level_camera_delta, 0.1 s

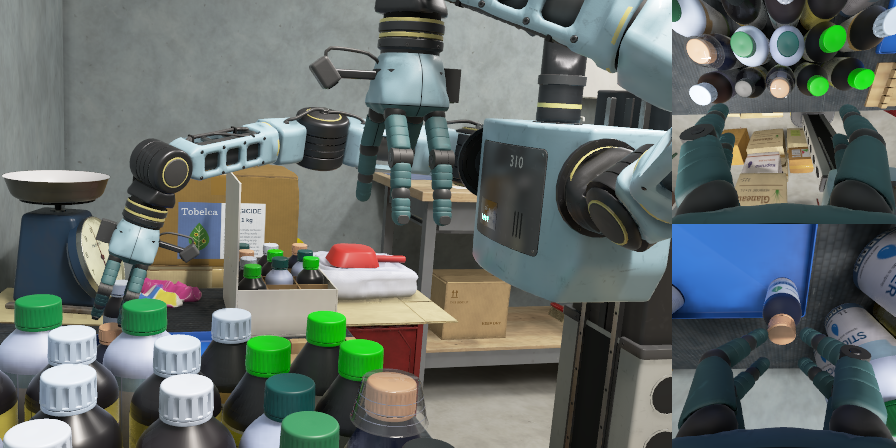R -309 318 972, -30 95 -7, 24 0 -97, 32, tips 18 -24 131, 19 24 131, -19 24 131, -19 -25 131. L 65 89 650, 0 100 0, -21 0 98, 112, tips 19 66 131, 19 -66 131, -19 -66 131, -19 66 131. Base. Camera 1226, 1 18 98, 100 -6 0

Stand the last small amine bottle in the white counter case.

R500500502500500500499i500500500m500500500 L500500500 B500500500
